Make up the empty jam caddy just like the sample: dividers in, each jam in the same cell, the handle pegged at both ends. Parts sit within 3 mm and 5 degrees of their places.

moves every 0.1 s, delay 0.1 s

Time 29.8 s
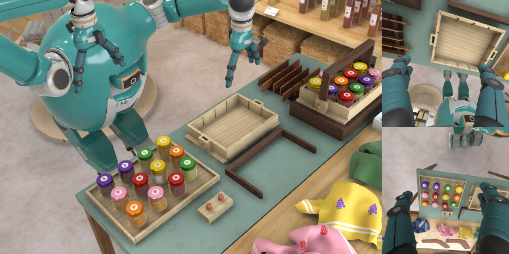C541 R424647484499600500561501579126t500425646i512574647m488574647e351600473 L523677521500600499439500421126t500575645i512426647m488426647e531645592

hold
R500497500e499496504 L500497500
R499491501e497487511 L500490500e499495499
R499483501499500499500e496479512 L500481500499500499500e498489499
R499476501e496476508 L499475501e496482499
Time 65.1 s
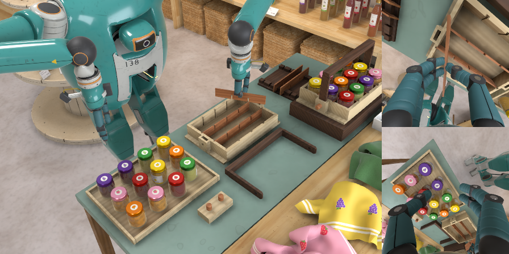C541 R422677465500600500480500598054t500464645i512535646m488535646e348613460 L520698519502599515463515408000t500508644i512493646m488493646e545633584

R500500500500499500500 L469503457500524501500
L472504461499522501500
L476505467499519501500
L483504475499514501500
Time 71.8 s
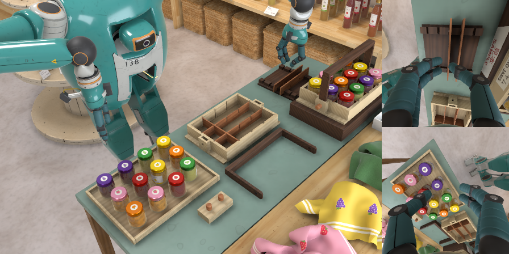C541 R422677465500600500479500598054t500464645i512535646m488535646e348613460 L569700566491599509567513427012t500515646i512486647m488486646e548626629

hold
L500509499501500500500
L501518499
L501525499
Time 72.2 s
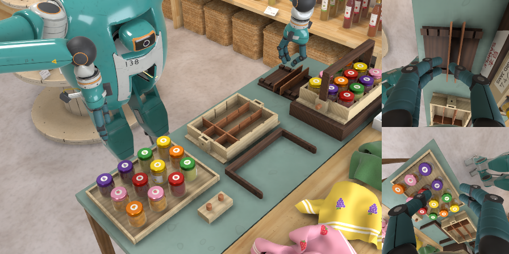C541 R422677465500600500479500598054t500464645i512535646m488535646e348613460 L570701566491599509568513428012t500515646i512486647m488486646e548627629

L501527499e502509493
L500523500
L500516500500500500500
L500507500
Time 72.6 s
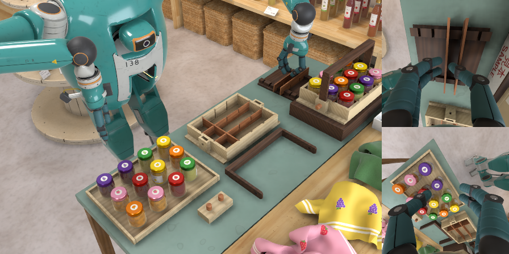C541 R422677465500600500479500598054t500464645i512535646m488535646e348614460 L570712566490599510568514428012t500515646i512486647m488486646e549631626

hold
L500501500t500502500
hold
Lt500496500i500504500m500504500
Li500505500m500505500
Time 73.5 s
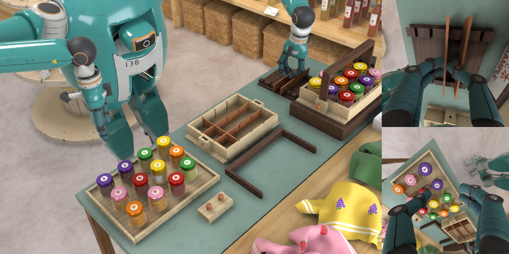C541 R422677465500600500479500598054t500464645i512535646m488535646e348613460 L570714566491599510568514428002t500510646i512491647m488490647e549632626

Lt500491495i500508496m500508496
Lt500481489i500516492m500515492
L500499500t500474484i500521489m500520489
L500492500
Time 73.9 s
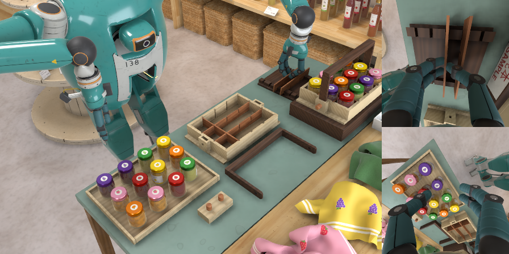C541 R422677465500600500479500598054t500464645i512535646m488535646e348613460 L570714566491599510568514428000t500508645i512492647m488492646e549632626

L500483499m500520490
L496475496500503500500
L490471490500509500500
L480474479501518501500
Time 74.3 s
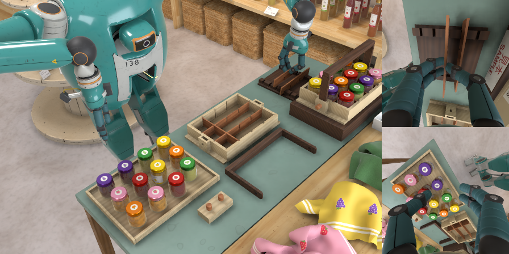C541 R422677465500600500479500598054t500464645i512535646m488535646e348613460 L570708566491599510567514427000t500507645i512492646m488493646e548629627

L471481469501525501500
L465489463500528501500
L464494462500529502500
L463498462500529502500e500504463
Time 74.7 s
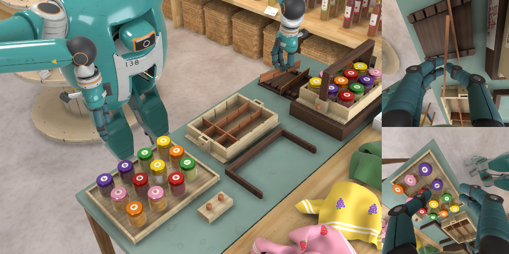C541 R422677465500600500479500598054t500464645i512535646m488535646e348613460 L559699553494599513539514409000t500507645i512492646m488493646e550628619

L463500461500529501500
L463500461500529501500
L463501462500529502500
L464500462499529501500
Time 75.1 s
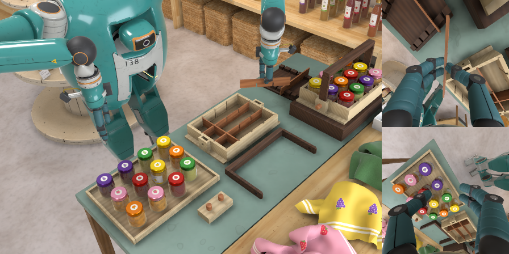C541 R422677465500600500480500598054t500464645i512535646m488535646e348613460 L543698536499599516496516401000t500507645i512492646m488493646e549631601

L463500462499528501500
L463501462500528501500
L464502463500528501500
L468504467499525501500
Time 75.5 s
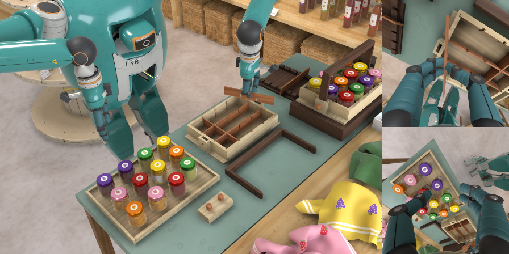C541 R422677465500600500479500598054t500464645i512535646m488535646e348613460 L527698519504599515454515412000t500507645i512492646m488493646e544633582

L473505472499521501500
L480505480500516501500
L487504486500510501500
L494502493499505500500
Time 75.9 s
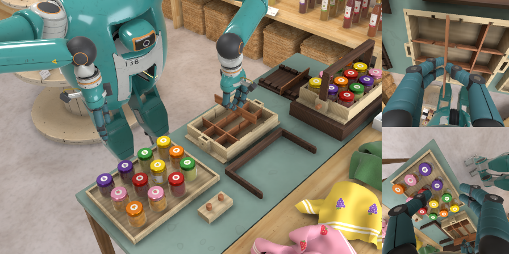C541 R422677465500600500479500598054t500464645i512535646m488535646e348613460 L515700507507599513429514432000t500507645i512492646m488493646e538635569

hold
hold
L500501500497500502500
L500501500495500503500
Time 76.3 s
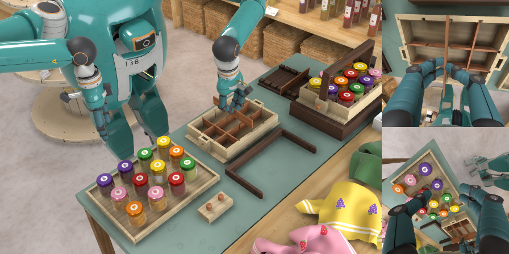C541 R422677465500600500479500598054t500464645i512535646m488535646e348613460 L514701505508599512426514435000t500507645i512492646m488493646e537636567

L501501501496500502500
L500502501
L500504500i500521489
L500505500
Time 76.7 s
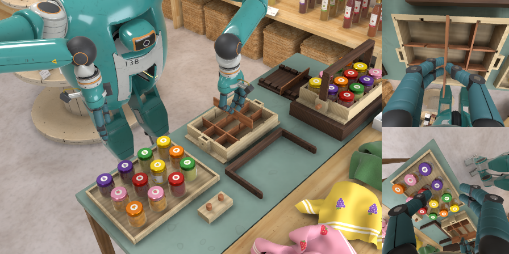C541 R422677465500600500479500598054t500464645i512535646m488535646e348613460 L514701505505600507425509434000t500507645i512492646m488493646e538636570

L500505500
L500505500
L501503499
L502502498
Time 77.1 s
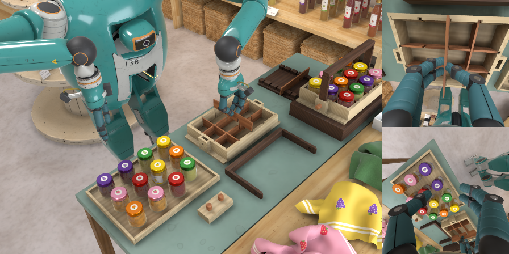C541 R422677465500600500479500598054t500464645i512535646m488535646e348613460 L514704505505600507425509434000t500507645i512493646m488493646e538638570

L501502499499500499500
L499502500498500498500
L499503501498500498500
L500505501498500498500
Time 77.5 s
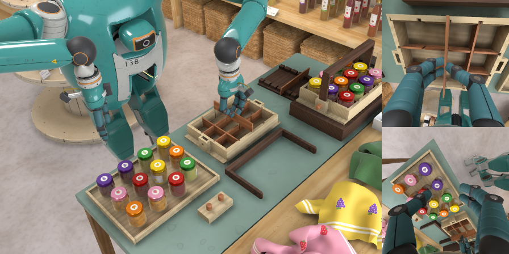C541 R422677465500600500479500598054t500464645i512535646m488535646e348613460 L514704504507600506425509434000t500507645i512493646m488493646e538638570

L500507501
L500508501
L500509500
L500510500
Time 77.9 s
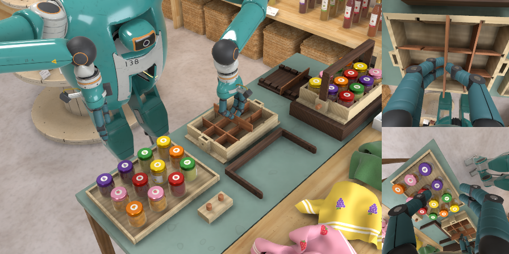C541 R422677465500600500479500598054t500464645i512535646m488535646e348613460 L514707505509600504425509434000t500507645i512493646m488493646e538639571

L500510500
L500510500
L500509500
L500508501
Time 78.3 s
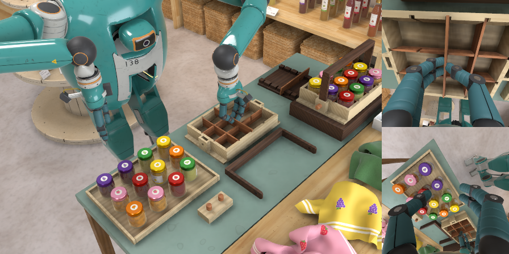C541 R422677465500600500479500598054t500464645i512535646m488535646e348613460 L514711505508600504425509434000t500507645i512493646m488493646e538641571

L500505501
hold
hold
L502500504
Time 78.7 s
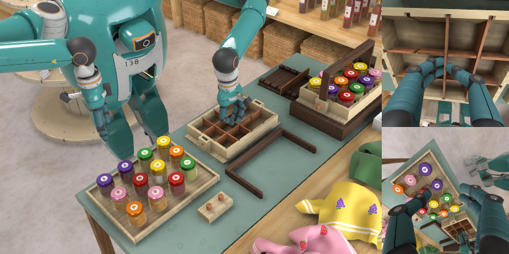C541 R422677465500600500479500598054t500464645i512535646m488535646e348613460 L514714505509600504425509434000t500507645i512493646m488493646e538643571

L504500508
L506500510
L507499511
L507499510
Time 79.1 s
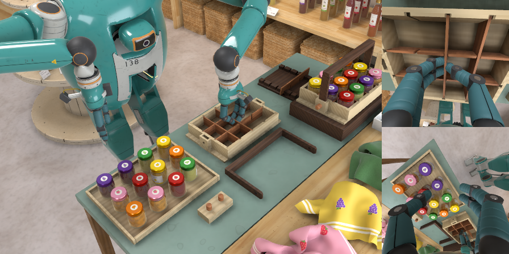C541 R422677465500600500479500598054t500464645i512535646m488535646e348613460 L515714507508600504425509434000t500508645i512493646m488493646e539642573

L506499509
hold
L502500503
L501500501
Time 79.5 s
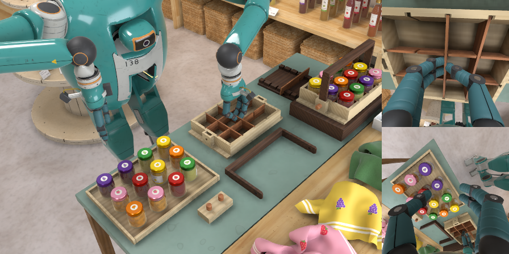C541 R422677465500600500479500598054t500464645i512535646m488535646e348613460 L517713510509600504425509434000t500508645i512493646m488493646e541642576

hold
Lt500481490i500516492m500515493
Lt500493497i500506498m500505498
Lt500501500i500499500m500499500
Lt500502500i500498500m500498500
Lt500503500i500497500m500497500
Lt500503500i500496500m500496500
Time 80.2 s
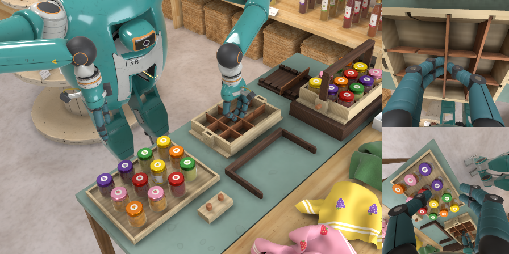C541 R422677465500600500479500598054t500464645i512535646m488535646e348613460 L517713511509600504425509434002t500510645i512491647m488491646e541642576

hold
hold
Lt500502500i500498500m500498500
hold
